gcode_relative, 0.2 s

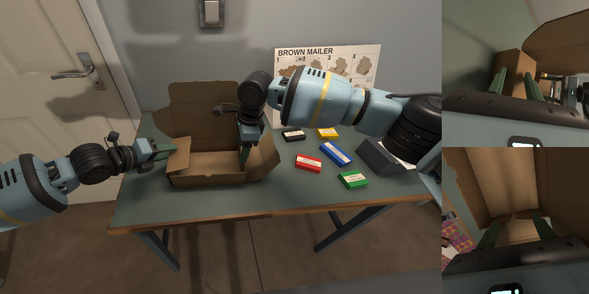R 564 -114 80, 0 8 -100, 100 -4 0, 69. L 581 113 78, 56 -65 -51, -3 -64 77, 39. Base. Head -6 47. Camera 187 -8 505, 68 -7 -73, -11 -99 0

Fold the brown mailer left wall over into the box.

T1 G91 G1 X0.0 Y0.0 Z0.0 A0.0 B0.0 C0.0 S69.8
T2 G91 G1 X0.3 Y-1.9 Z-0.2 A0.4 B0.2 C0.3 S38.6
